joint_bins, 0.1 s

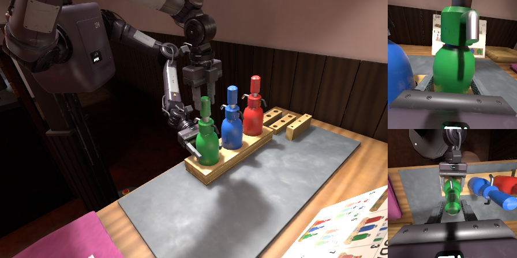R joints 130 27 -134 94 -64 34 -165, 528 -182 286, 0 0 -100, 68 73 0, 44. L joints 60 10 -118 77 34 -20 -109, 533 -186 103, 63 -74 -21, -76 -65 0, 80. Torso joints 785. Base. Camera 582 -803 585, -13 84 -53, 99 10 -8

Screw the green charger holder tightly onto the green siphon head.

128 127 128 128 128 128 128 50 128 128 128 128 128 128 128 143 128 128 128 128
